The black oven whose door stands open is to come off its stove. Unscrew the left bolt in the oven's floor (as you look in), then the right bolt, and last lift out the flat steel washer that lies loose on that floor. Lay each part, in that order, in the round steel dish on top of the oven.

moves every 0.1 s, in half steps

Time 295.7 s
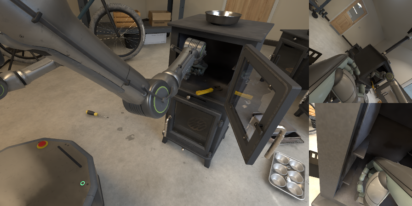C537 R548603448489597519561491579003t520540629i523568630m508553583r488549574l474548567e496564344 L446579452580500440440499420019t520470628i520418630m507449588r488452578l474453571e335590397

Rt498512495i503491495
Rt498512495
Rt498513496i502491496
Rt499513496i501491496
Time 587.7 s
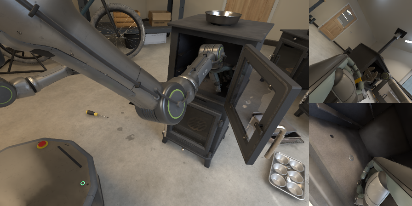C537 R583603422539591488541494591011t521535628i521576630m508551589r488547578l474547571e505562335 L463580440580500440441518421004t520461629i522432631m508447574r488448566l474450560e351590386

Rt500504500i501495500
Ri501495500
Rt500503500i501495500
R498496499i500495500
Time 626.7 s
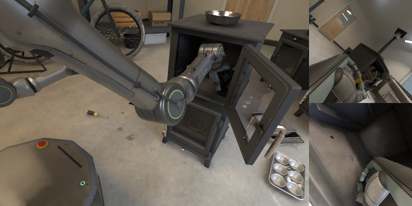C537 R583603422540591489540494591002t521541628i522568630m507553588r489548580l475548571e505562335 L463580439580500440441518421004t520461629i522432630m508447574r488448566l474450560e351590386

Rt498509496i503491496l500500501
Rt497510496
Rt496511496i502491496
Ri502490496r500500501
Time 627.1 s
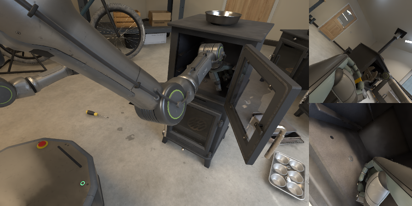C537 R583602422540591489540494591001t519541628i525568630m507553589r489548580l475548572e505562335 L463580439580500440441518421004t520461629i522432630m508447574r488448566l474450560e351590386

Rt497512496
hold
Rt495503499i502499500
Rt495501499i504502500
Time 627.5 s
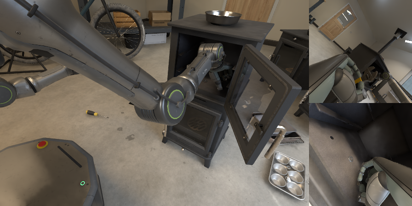C537 R582602423540591489540494591000t514543629i529565630m507553589r489548581l475548572e504562335 L463580440580500440441518421004t520461629i522432630m508447574r488448566l474450560e351590386

Rt495499499i505503500m500500501
Rt498497499i502504500
Rt504495499i497505500
Rt509495500i491506501
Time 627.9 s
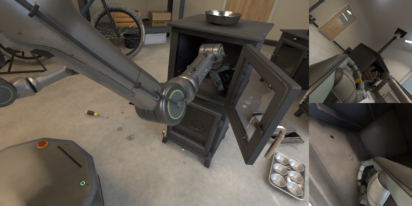C537 R583603422540591489540494591003t510540627i532569629m507553590r489548581l475548572e505562335 L463580440580500440441518421004t520461629i522432630m508447574r488448566l474450560e351590386

Rt512497500i490504500
Rt508500500i493500500
Rt504505499i498495499
Rt501509497i501490497
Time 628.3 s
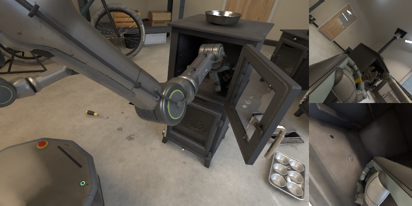C537 R583603422540591489540494591005t522539627i522571630m507553590r489548581l475548572e505562335 L463580440580500440441518421004t520461629i522432630m508447574r488448566l474450560e351590386

Rt501511497i502489497
Rt499508498
Rt498508498i501492497
Rt497509497i501492496
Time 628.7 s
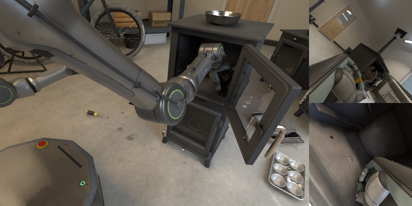C537 R583602423540591489540494591001t521541628i523567630m507553590r489548581l475548572e505562335 L463580439580500440441518421004t520461629i522432630m508447574r488448566l474450560e351590386

Rt497509496i502492496
Rt497510496i503492496
Rt497510496i503491496
Rt497511497
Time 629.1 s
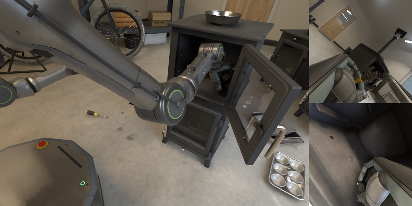C537 R583602422540591489540494591000t516542628i527566630m507553590r489548581l475548572e505562335 L463580439580500440441518421004t520461629i522432630m508447574r488448566l474450560e351590386

Ri500491496
hold
Rt496501500i503500500
Rt495499499i505503500
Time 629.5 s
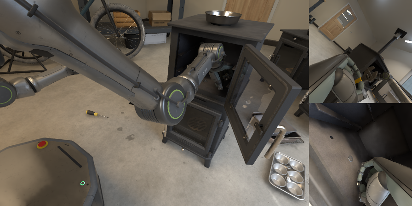C537 R583602422540591489540494591000t512544628i530564629m507553590r489548581l475548572e505562335 L463580440580500440441518421004t520461629i522432630m508447574r488448566l474450560e351590386

Rt496498499i504504500
Rt501495500i499506501
Rt507495500i493506500
Rt511496500i490505500
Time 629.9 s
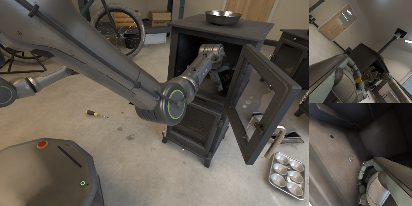C537 R583603422540591489540494591006t514539628i528572630m507553590r489548581l475548572e505562335 L463580440580500440441518421004t520461629i522432630m508447574r488448566l474450560e351590386

Rt510498500i492502500
Rt506502499i496497499
Rt502508498i500492498
Rt500511497i501489497
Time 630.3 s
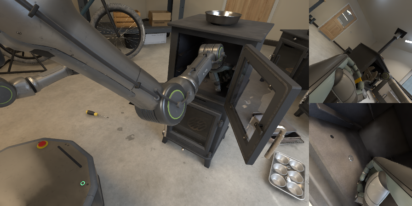C537 R583603422540591489540494591003t522540628i522569629m507553590r489548581l475548572e505562335 L463580439580500440441518421004t520461629i522432630m508447574r488448566l474450560e351590386

Rt498510497i501491497
hold
Rt498509497i502491496
Ri503491496
Rt497510496
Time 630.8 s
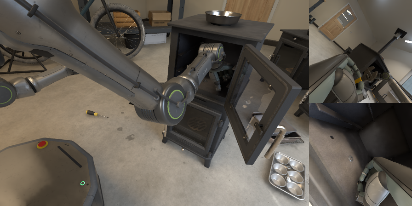C537 R583602422540591489540494591001t521541628i523568630m507553590r489548581l475548572e505562335 L463580439580500440441518421004t520461629i522432630m508447574r488448566l474450560e351590386

Rt496510496i503490496
Rt496511496
Rt497512496i501491496
Ri500492496
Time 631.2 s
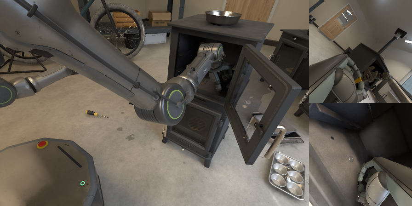C537 R582602423539591489540494591000t516542629i527565630m507553590r489548581l475548572e504562335 L463580440580500440441518421004t520461629i522432630m508447574r488448566l474450560e351590386

Rt495503499i503500500
Rt494500499i505503501
Rt494499499i504505501
Rt499497500i502506501
